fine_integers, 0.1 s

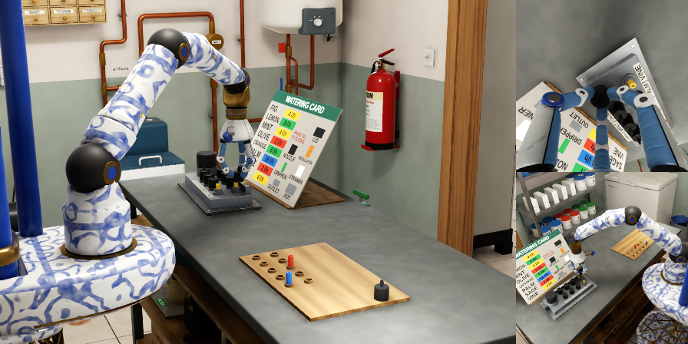R 514 326 105, -1 0 -100, -37 93 0, 22, tips 0 -21 146, 15 8 146, -17 9 146. Base. Camera -233 -1513 620, 39 89 -25, 91 -41 -2
51385,32561,10526,5858,-30797,39,2242,0,-2125,14583,1491,812,14583,-1692,949,14574,0,0,0

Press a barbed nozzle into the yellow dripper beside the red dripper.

51644,34772,10243,5969,-30839,-36,751,0,-479,13861,-421,-369,13386,290,-160,13357,-1,2,0
